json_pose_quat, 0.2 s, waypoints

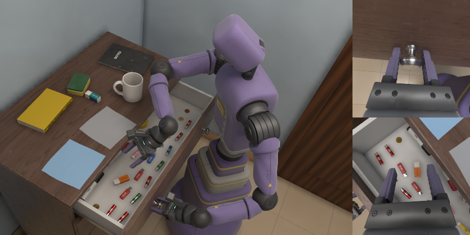R 448 73 191, 70 7 -71, 22 -97 13, 49. L 372 195 47, 63 -64 -44, -71 -70 0, 34. Camera 579 680 1136, -27 -60 -75, -95 28 12
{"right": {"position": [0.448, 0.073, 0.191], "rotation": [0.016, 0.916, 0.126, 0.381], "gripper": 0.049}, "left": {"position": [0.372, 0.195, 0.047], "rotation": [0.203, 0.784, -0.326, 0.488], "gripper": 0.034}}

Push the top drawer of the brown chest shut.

{"right": {"position": [0.423, 0.059, 0.205], "rotation": [-0.006, 0.912, 0.116, 0.395], "gripper": 0.051}, "left": {"position": [0.386, 0.179, 0.048], "rotation": [0.205, 0.784, -0.326, 0.488], "gripper": 0.000}}
